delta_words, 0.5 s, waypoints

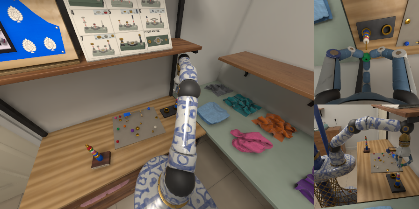R 171 513 685, 0 100 0, -97 0 24, 18, tips 0 -17 132, 14 8 133, -15 9 132. Base. Camera 1500, 0 69 72, 100 0 0

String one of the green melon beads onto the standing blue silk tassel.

R right 1 down 2 near 4 tipaway 0 close 15t500502499i496497498m504498498 B500500500
